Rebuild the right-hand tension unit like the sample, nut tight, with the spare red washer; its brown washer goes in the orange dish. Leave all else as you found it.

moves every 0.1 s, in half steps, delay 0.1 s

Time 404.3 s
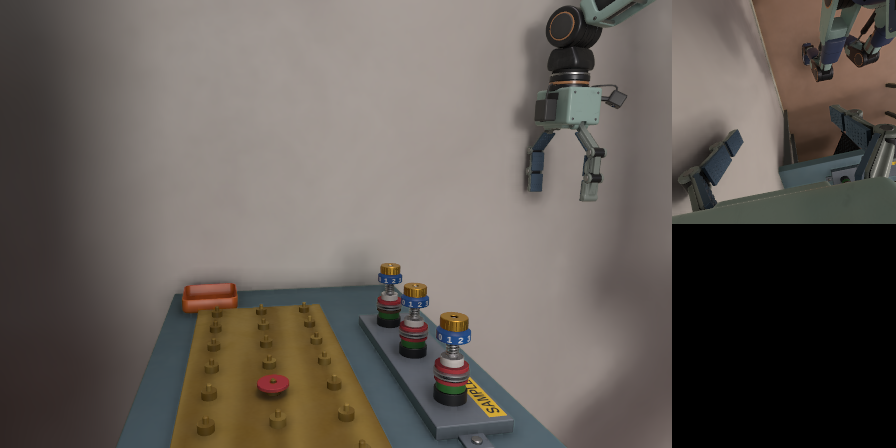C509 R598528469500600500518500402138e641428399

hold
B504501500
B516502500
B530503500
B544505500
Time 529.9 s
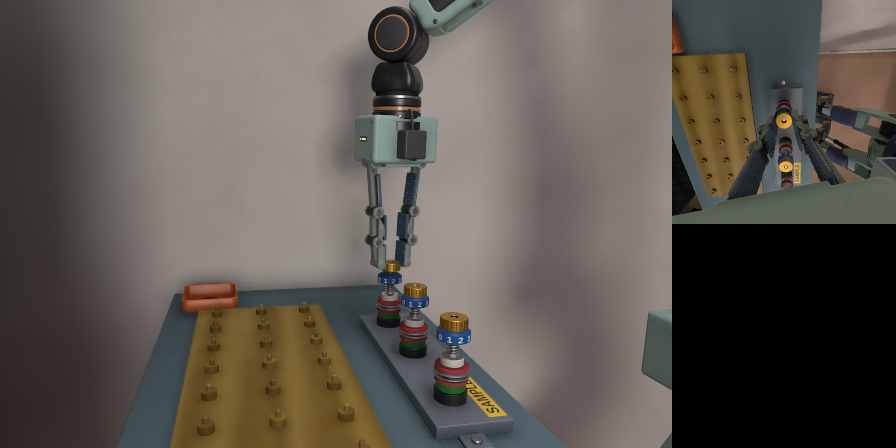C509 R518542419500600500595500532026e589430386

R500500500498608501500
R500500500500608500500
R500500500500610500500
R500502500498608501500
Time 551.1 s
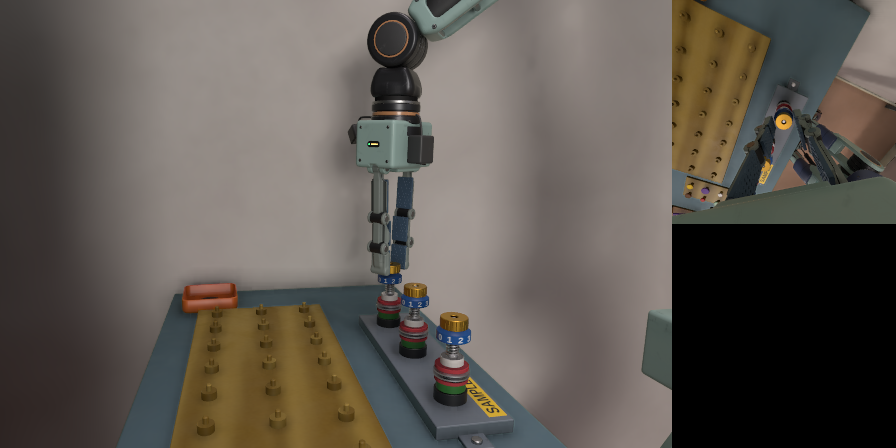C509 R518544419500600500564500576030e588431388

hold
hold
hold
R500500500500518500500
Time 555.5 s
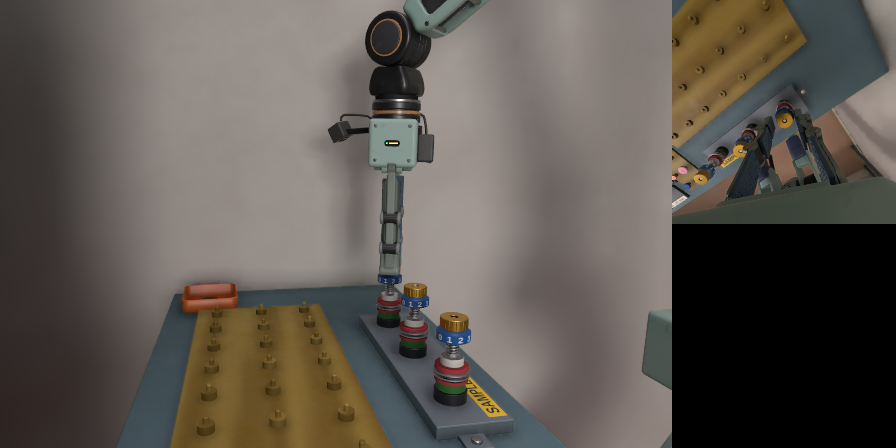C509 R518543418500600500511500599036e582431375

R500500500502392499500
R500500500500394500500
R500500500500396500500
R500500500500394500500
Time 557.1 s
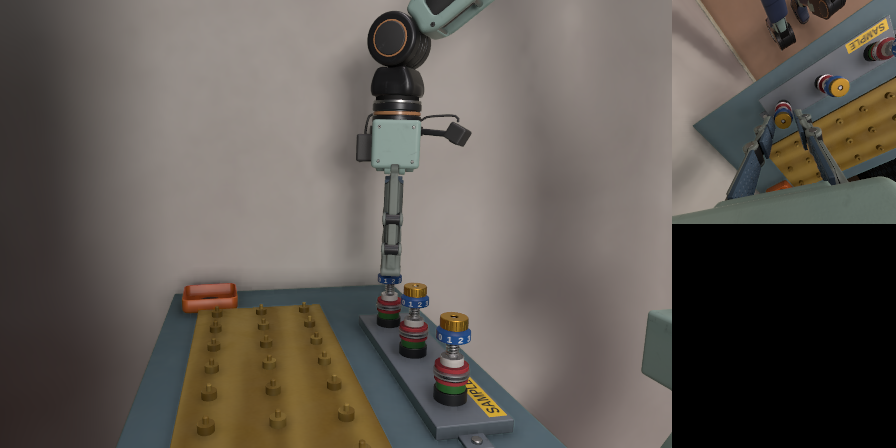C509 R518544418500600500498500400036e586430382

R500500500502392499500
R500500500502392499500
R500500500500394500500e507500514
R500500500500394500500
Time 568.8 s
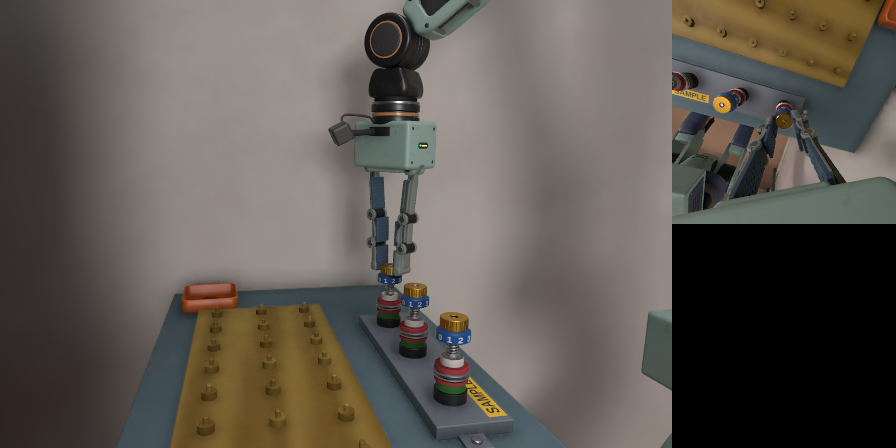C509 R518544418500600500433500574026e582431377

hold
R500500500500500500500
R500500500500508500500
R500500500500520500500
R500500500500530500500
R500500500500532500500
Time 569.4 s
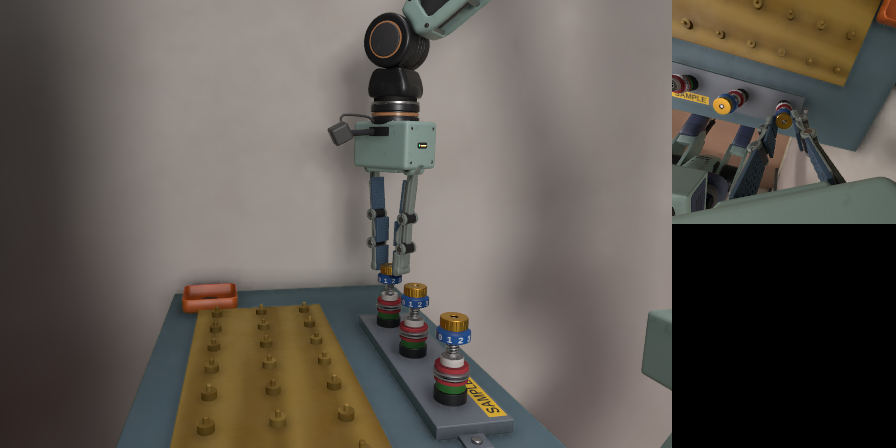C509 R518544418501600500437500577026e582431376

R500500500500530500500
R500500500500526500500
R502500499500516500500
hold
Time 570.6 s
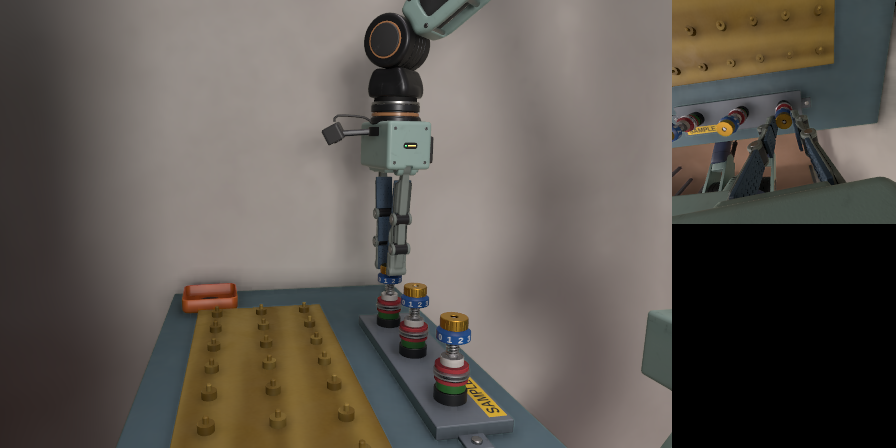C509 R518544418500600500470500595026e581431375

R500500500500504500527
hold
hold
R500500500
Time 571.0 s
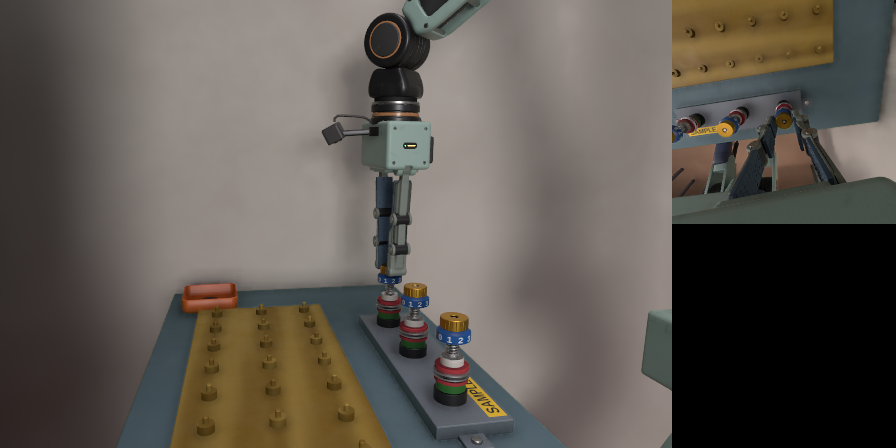C509 R518544418500600500471500596028e581431375

hold
hold
R500496500
R500480500
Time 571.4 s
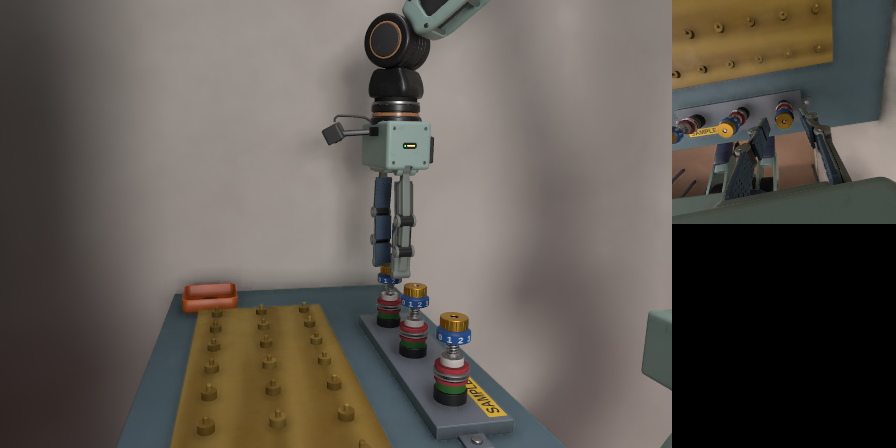C509 R518544418500600500472500596053e581431375

R502462499
R510444502
R520434504
R539442508
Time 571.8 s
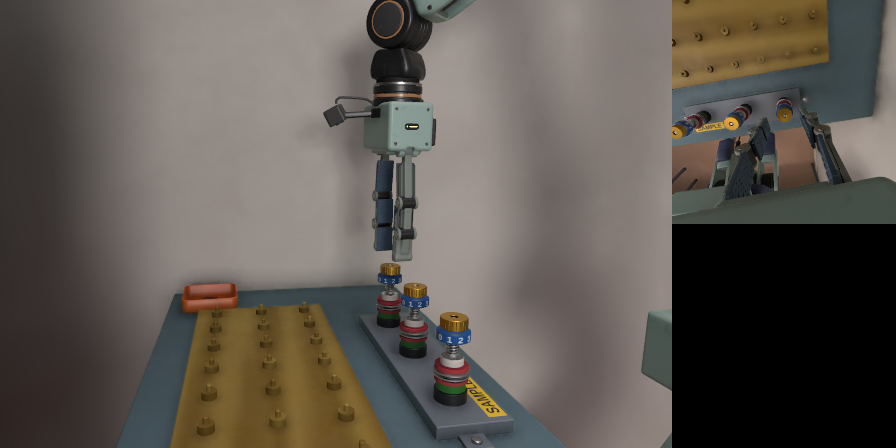C509 R519536418500600500472500596053e585429374

R555456509
R548472508
R532484507
R515494504
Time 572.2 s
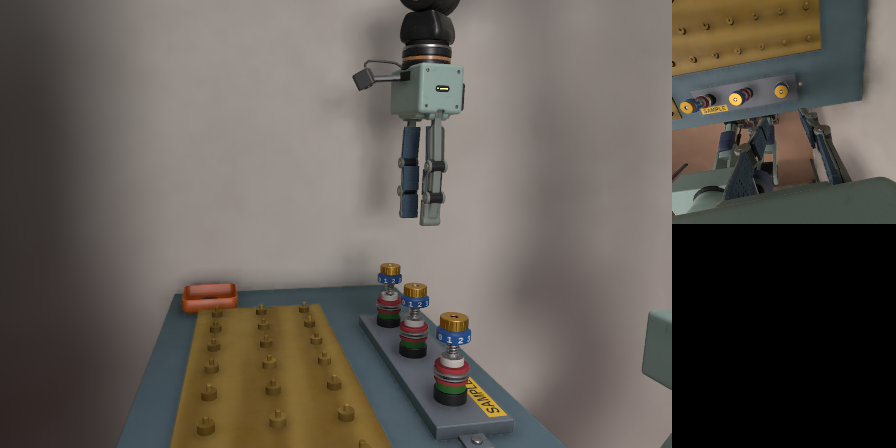C509 R529526420500600500472500596053e597427373

hold
hold
hold
hold
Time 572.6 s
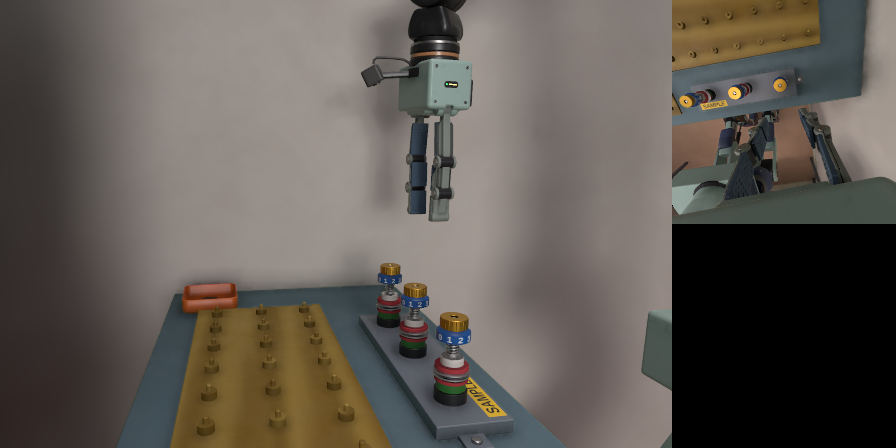C509 R531525421500600500472500596053e598426373

hold
hold
hold
hold
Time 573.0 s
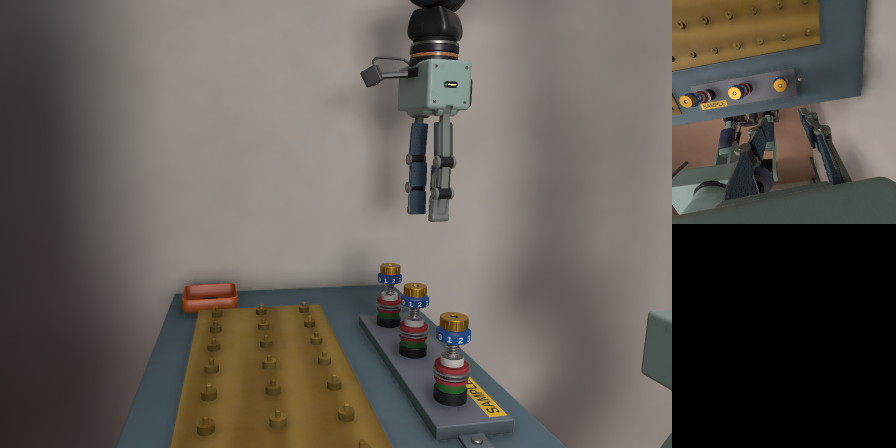C509 R531525421501600500472500596053e598426373

hold
hold
hold
hold
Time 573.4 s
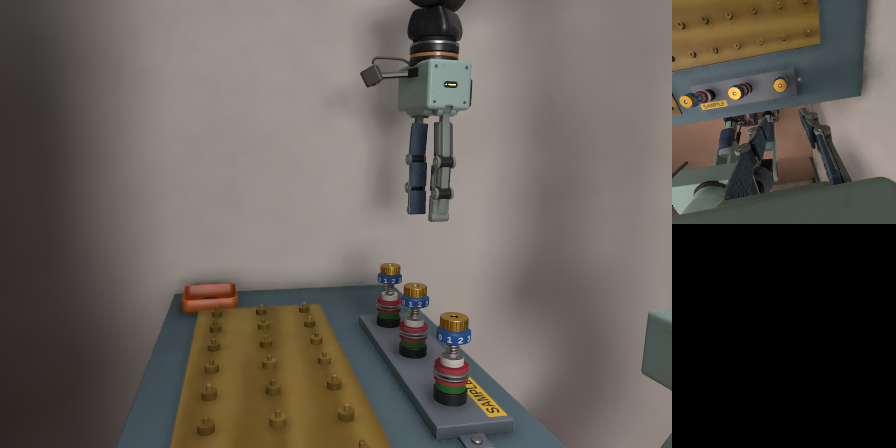C509 R531525421501600500472500596053e598426373

done
